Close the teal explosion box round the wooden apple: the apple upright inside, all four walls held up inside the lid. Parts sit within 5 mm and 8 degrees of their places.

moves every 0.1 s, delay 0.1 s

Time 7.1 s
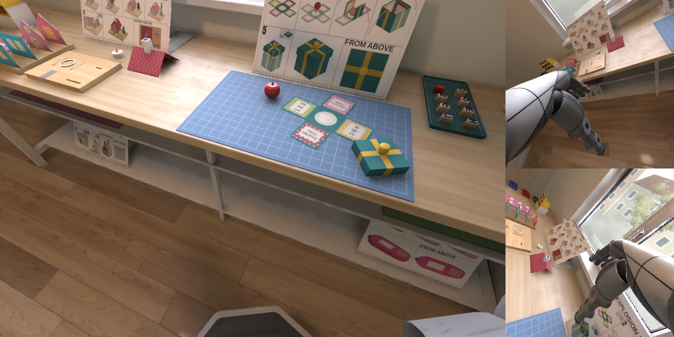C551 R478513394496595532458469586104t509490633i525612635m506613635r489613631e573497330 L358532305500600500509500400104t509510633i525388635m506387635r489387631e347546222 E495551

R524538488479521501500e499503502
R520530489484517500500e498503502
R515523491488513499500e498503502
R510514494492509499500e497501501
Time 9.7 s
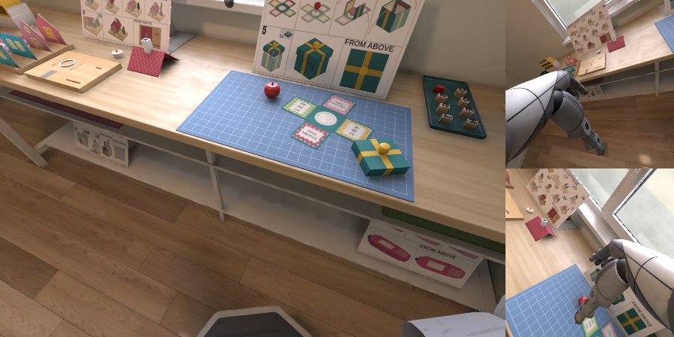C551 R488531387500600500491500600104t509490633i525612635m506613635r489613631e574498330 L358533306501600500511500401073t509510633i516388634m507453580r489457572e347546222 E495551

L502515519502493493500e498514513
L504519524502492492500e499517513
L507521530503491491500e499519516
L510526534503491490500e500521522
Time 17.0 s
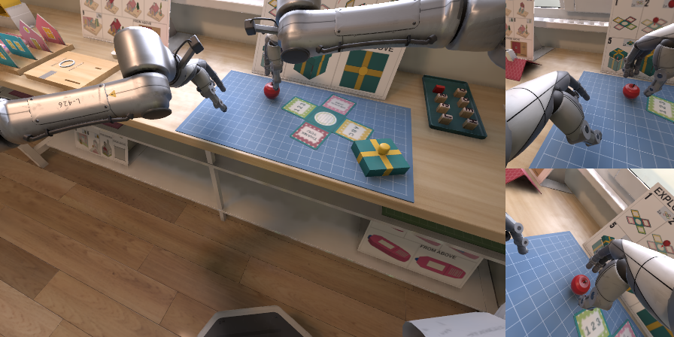C551 R515584400500600500491500600059t512513634i525588636m506589635r489590631e599528333 L482588384557582507515498401045t512492633i516407634m507453580r489457571e381561309 E495551

R501516499
R500509499
hold
hold
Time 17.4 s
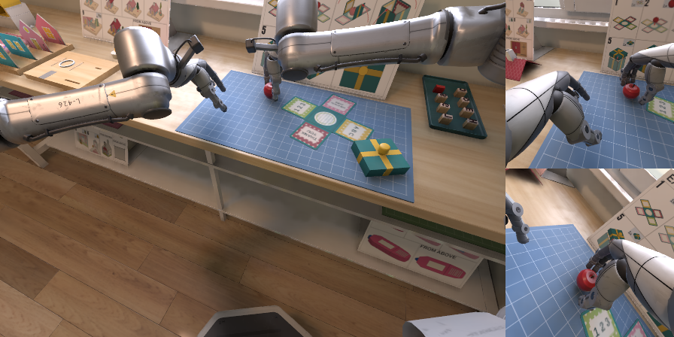C551 R516592400500600500491500600059t512513634i525588636m506589635r489590631e599532334 L482588384557582507515498401045t512492633i516407634m507453580r489457571e381561309 E495551

Rt500502500i500498500m500498500r500498500
Rt501505500i500495500m500495500r500495500
Rt501508500i500491500m500491500r500492500
Rt502510500i500490500m500490500r500490500
Rt502511500i500489500m500489500r500489500
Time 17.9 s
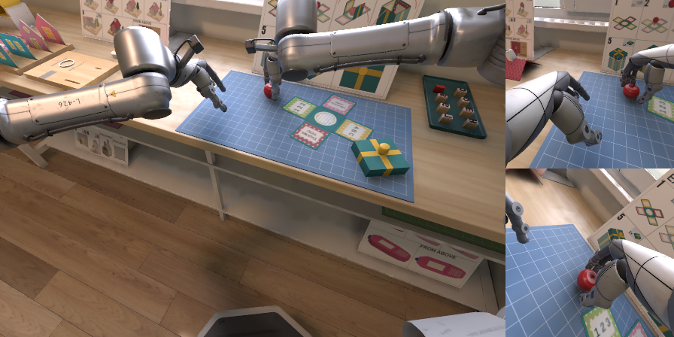C551 R516592400500600500491500600047t513519634i525582636m506583635r489584631e599532334 L482588384557582507515498401045t512492633i516407634m507453580r489457571e381561309 E495551

Ri500495500m500495500r500495500
Rt500501499i500499499m500500499r500495500
Rt500506499i499497499m500499499
R500498500t500508498i499496499
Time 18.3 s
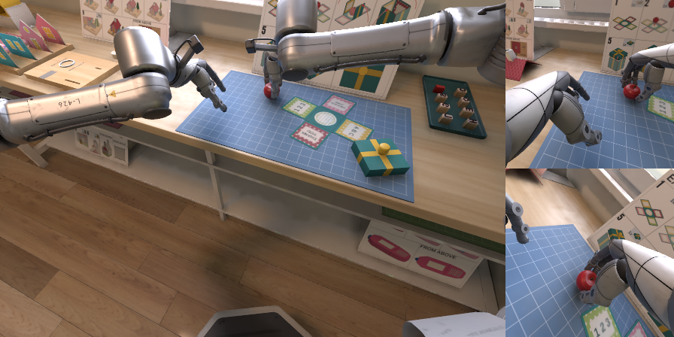C551 R516591400500600500491500600041t514521634i525579636m506579636r489575631e599532334 L482588384557582507515498401045t512492633i516407634m507453580r489457571e381561309 E495551

R498489502t501509498i499494499m500497499
R493481506t501509498m500496499r500498500
R482482519t500508499i500493499e475493509
R471490531t500508499e459498515
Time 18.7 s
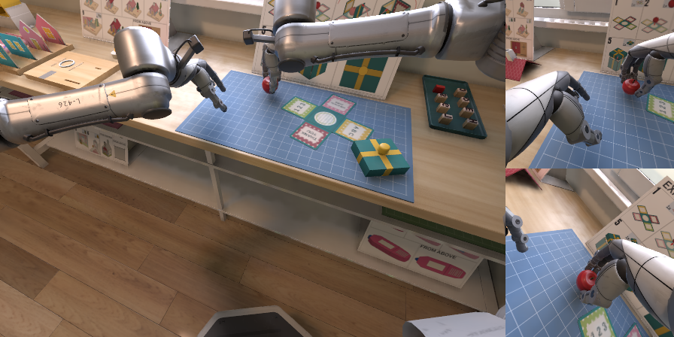C551 R514587402500600500491500600040t514523634i525578635m506579635r489573631e597531334 L482588384557582507515498401045t512492633i516407634m507453580r489457571e381561309 E495551

R464496539t500508499e449503517
R464500539t500509498i499495499
R471504532t500509498
R479510523t500509499
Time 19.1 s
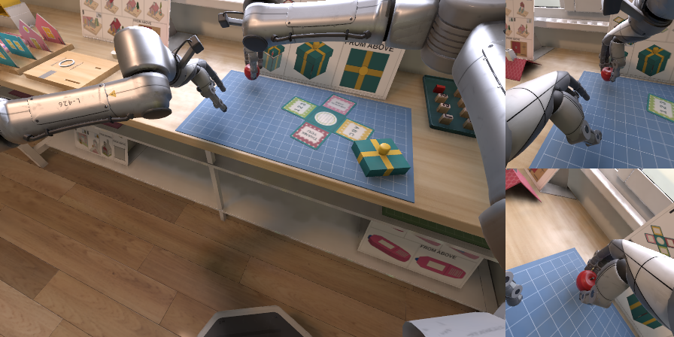C551 R500586417500600499491501600040t514522634i525578635m506578635r489572631e579530340 L482588384557582507515498401045t512492633i516407634m507453580r489457571e381561309 E495551

R489513512
R497513504t500507499i500496499m500498499
R500508499t500502500i500499500m500499500
Rt500500499i500501500m500501500
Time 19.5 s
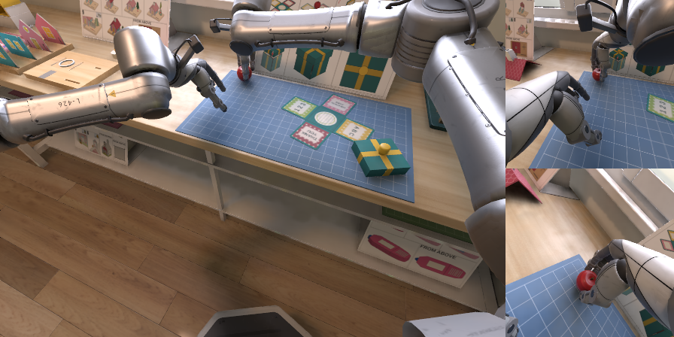C551 R496591422500600500491500600040t514522634i525578635m506578635r489572631e570535342 L482587384557582507515498401045t512492633i516407634m507453580r489457571e381560309 E495551

Rt500499499r500501500
Ri500501500m500501500r500502500
Rt500499500i500501500m500501500
Rt499497500i500503500m500503500r500504500
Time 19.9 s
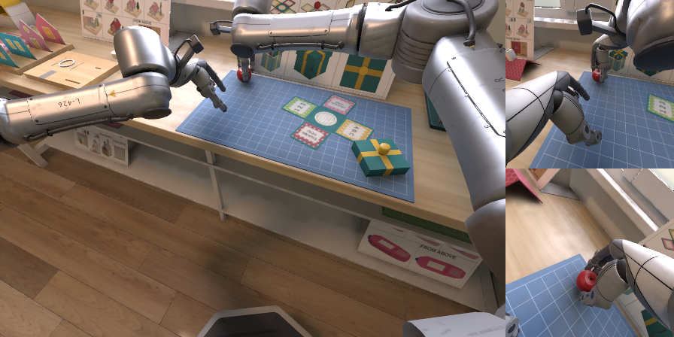C551 R495591422500600500491500600043t514520633i525579636m506580635r489573631e570536342 L482587384557582507515498401045t512492633i516407634m507453580r489457571e381561309 E495551

R501499499t499496500i500504500m500504500r500504500
hold
Rt500499500r500502500
R501498499i500502500m500501500r500504500
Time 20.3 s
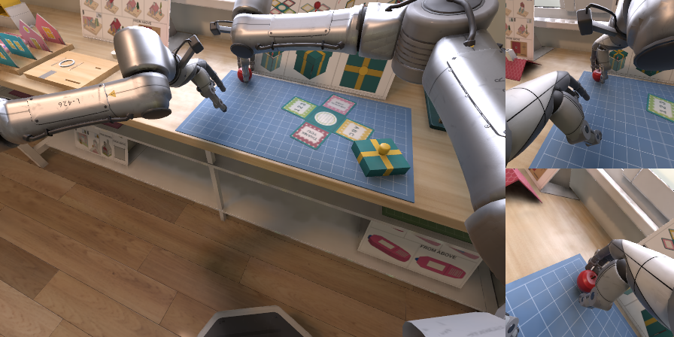C551 R495591422500600500491500600050t513517633i525583636m506584635r489577631e570536342 L482588384557582507515498401045t512492633i516407634m507453580r489457571e381561309 E495551

R501491499t499497501i500505500m500504500r500510500
R501482499t499496501i500505500m500505500r500511500
R500473499
R500469499e494482498
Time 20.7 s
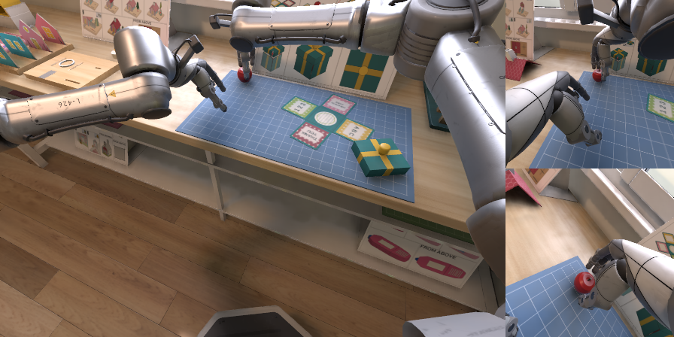C551 R496587422500600500491500600058t513514634i525588636m506588635r489587631e571534342 L482588384557582507515498401045t512492633i516407634m507453580r489457571e381561309 E495551

R500473499e494485498
R500480499
R501490499
R501496499
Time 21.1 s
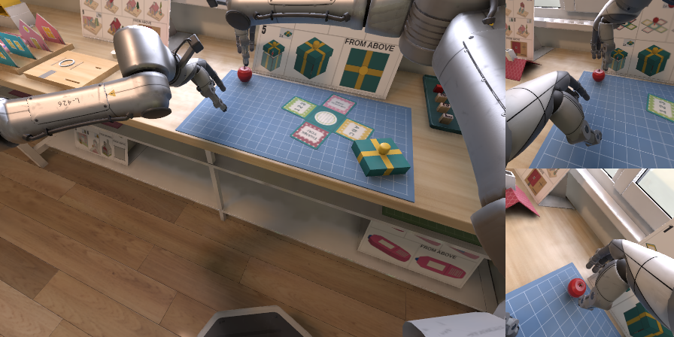C551 R495577422500600500491500600059t512513634i525588636m506589635r489589631e570528341 L482587384557582507515498401045t512492633i516407634m507453580r489457571e381560309 E495551

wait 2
Rt500499500i500502500m500499500
Rt499495500i498507501m499487495r500493498
Rt498487501i495516501m499468478r499475488
Rt497481500i494519500m500462458r500456463
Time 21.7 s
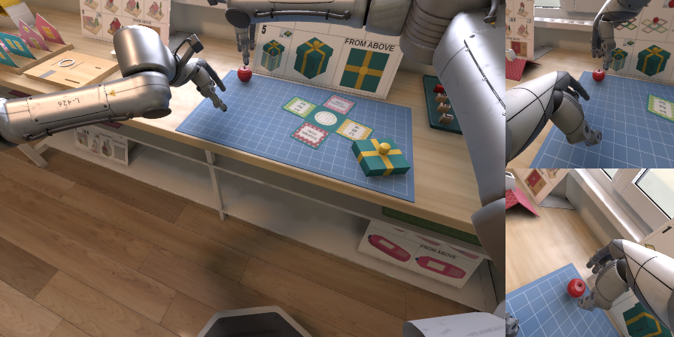C551 R495577422500600500491500600061t512510634i524593636m506581633r489585630e570527341 L482587384557582507515498401045t512492633i516407634m507453580r489457571e381560309 E495551

Rt497482498i493516497m501473453r500463447
Ri496508498r501481454
Rr501497475
Rm500500495
